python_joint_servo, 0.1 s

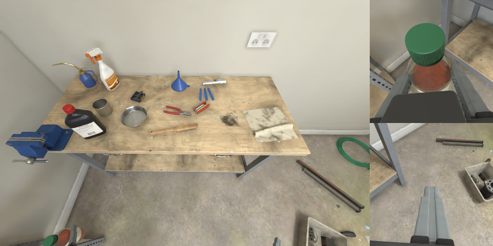R joints 52 -26 89 5 -13 -5, 175 -418 83, 49 -60 -64, -78 -63 0, 0. L joints 66 -24 116 20 -45 -26, 185 471 193, 52 58 -63, 74 -67 0, 56. Torso joints 329. Base. Camera 271 2 889, 55 1 -83, 2 -100 0
right.servo_j([0.915, -0.455, 1.559, 0.085, -0.224, -0.093])
right.gripper.move(0.000)
left.servo_j([1.153, -0.418, 2.031, 0.347, -0.781, -0.452])
left.gripper.move(0.056)
torso.move(0.329)
base.move(0.000, 0.000, 0.000)

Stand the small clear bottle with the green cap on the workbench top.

right.servo_j([0.907, -0.457, 1.558, 0.053, -0.222, -0.056])
left.servo_j([1.159, -0.415, 2.031, 0.356, -0.785, -0.462])
left.gripper.move(0.052)
base.move(0.022, -0.042, -0.056)
